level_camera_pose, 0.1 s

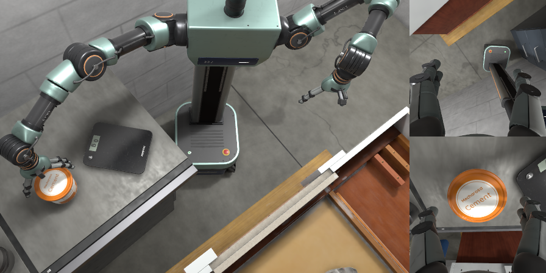R -448 1134 311, 7 99 -8, 74 0 67, 126, tips 0 -82 142, 12 81 143, -12 81 143. L 499 1007 587, 0 100 0, -100 0 -4, 126, tips 0 75 145, 12 -74 147, -12 -74 147. Camera 2235, 7 92 39, 100 -7 0
R388783328507599492574500567126t500500500i500500500m500500500 L625752397500600500400500496126t500500500i500500500m500500500

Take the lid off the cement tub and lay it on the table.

R388787328507599492574500567126t500507503i500496503m500497503
